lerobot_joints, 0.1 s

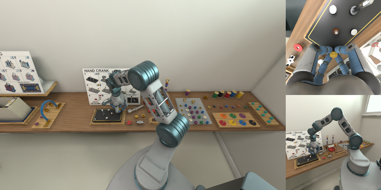R joints 78 -82 34 97 0 49 50, 511 -133 52, 0 0 -100, 69 -73 0, 18, tips 0 -17 156, 19 0 157, 0 20 156, -19 0 157. Torso joints 565. Base. Head -43 45. Camera -1 108 739, 52 -48 -71, -68 -73 0
{"j1.pos": 77.6, "j2.pos": -81.8, "j3.pos": 34.0, "j4.pos": 96.8, "j5.pos": 0.3, "j6.pos": 49.1, "j7.pos": 50.4, "grip.pos": 11, "thumb_x.pos": 0.0, "thumb_y.pos": -17.3, "thumb_z.pos": 156.1, "index_x.pos": 18.7, "index_y.pos": 0.0, "index_z.pos": 156.5, "middle_x.pos": 0.0, "middle_y.pos": 20.1, "middle_z.pos": 156.3, "ring_x.pos": -18.7, "ring_y.pos": 0.0, "ring_z.pos": 156.8, "t1.pos": 564.7, "forward.pos": 0.0, "left.pos": 0.0, "turn_left.pos": 0.0, "pan.pos": -43.1, "tilt.pos": 45.0}

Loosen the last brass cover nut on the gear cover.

{"j1.pos": 77.1, "j2.pos": -80.9, "j3.pos": 33.8, "j4.pos": 97.0, "j5.pos": 0.2, "j6.pos": 49.1, "j7.pos": 23.7, "grip.pos": 2, "thumb_x.pos": 0.0, "thumb_y.pos": 3.9, "thumb_z.pos": 142.9, "index_x.pos": -14.3, "index_y.pos": 0.0, "index_z.pos": 134.2, "middle_x.pos": 0.0, "middle_y.pos": -12.9, "middle_z.pos": 134.1, "ring_x.pos": 14.9, "ring_y.pos": 0.0, "ring_z.pos": 133.7, "t1.pos": 565.0, "forward.pos": 0.0, "left.pos": 0.0, "turn_left.pos": 0.0, "pan.pos": -43.1, "tilt.pos": 45.0}
